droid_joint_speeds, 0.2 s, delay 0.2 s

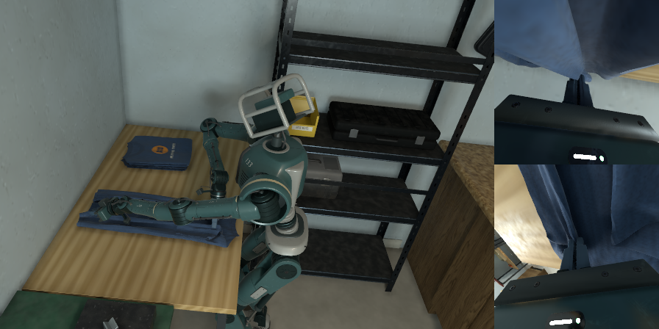R joints 78 29 -113 134 50 -53 -62, 239 8 838, 1 44 -90, -4 -90 -44, 3. L joints 70 -3 -99 26 38 -16 -124, 760 21 838, 82 -24 -52, 28 96 0, 2. Torso joints 390. Base. Camera 111 1297 2025, 1 -83 -55, -99 -8 9

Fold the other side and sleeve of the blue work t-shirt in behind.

[0.01, 0.03, -0.02, 0.01, 0.01, 0.02, -0.04, 0.99, -0.01, -0.07, -0.03, -0.13, 0.27, 0.07, -0.24, 1.00, 0.000, 0.000, 0.000, 0.00]
